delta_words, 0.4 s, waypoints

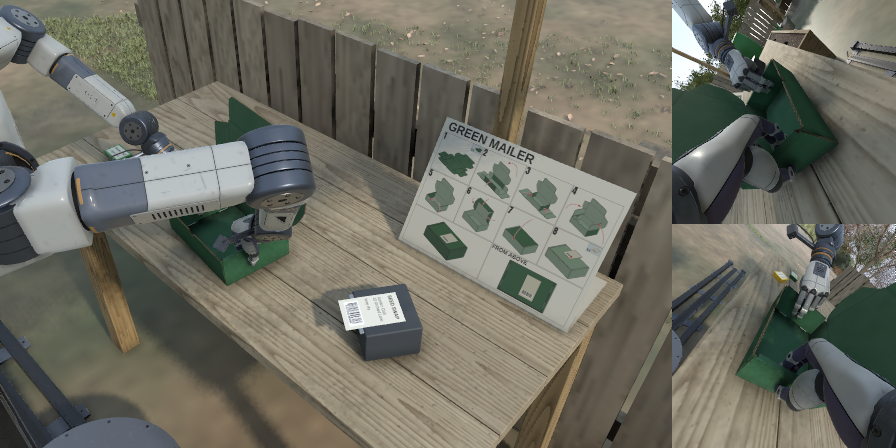R -193 912 983, -2 100 8, -55 -8 83, 5, tips 14 36 124, 23 55 125, 6 57 124, -10 43 54, -22 42 51. L -338 913 1171, 29 94 16, -66 8 75, 21, tips 15 -29 123, 24 -66 125, 7 -65 124, -10 -42 62, -21 -40 57. Base. Camera 956, 0 64 77, 100 1 0

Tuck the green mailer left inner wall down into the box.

R right 1 down 18 near 4 tipnear 1 tipleft 1 close 4t503512497i499495498m500496499r500499502l501499501 L left 1 down 4 away 5 tipnear 6 tipright 5 close 17t503479494i498512497m499509497r500500498l500500500 B500500500
